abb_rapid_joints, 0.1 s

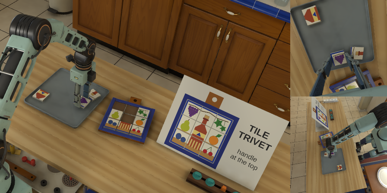R joints -18 51 -10 83 11 46 -92, 596 112 48, 0 0 -100, 99 10 0, 51. Torso joints 421. Base. Camera -316 -600 1223, 65 30 -70, 54 -83 14
MoveAbsJ [-17.6,51.3,-9.9,83.2,11.0,46.3,-92.2], vmax, fine, tool0;
g_MoveTo 51.3;
Set_torso [421.5];
Set_base [0.0,0.0,0.0];

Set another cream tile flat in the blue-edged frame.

MoveAbsJ [-17.5,50.3,-11.4,81.8,11.6,49.2,-88.3], vmax, fine, tool0;
g_MoveTo 46.6;
